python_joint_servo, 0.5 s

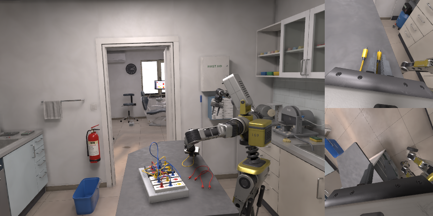R joints 120 52 -86 108 -76 102 -58, 418 -221 289, 24 0 -97, -88 -42 -22, 32. L joints 93 71 -124 121 113 -18 -47, 391 160 15, 29 -71 -64, -92 -38 0, 12. Torso joints 473. Base. Camera -643 1641 679, 67 -73 -15, -74 -67 -4
right.servo_j([2.088, 0.916, -1.504, 1.880, -1.324, 1.786, -1.012])
right.gripper.move(0.032)
left.servo_j([1.631, 1.247, -2.160, 2.109, 1.968, -0.318, -0.814])
left.gripper.move(0.012)
torso.move(0.473)
base.move(0.000, 0.000, 0.000)

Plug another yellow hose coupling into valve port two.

left.servo_j([1.666, 1.267, -2.158, 2.130, 1.950, -0.348, -0.778])
left.gripper.move(0.000)
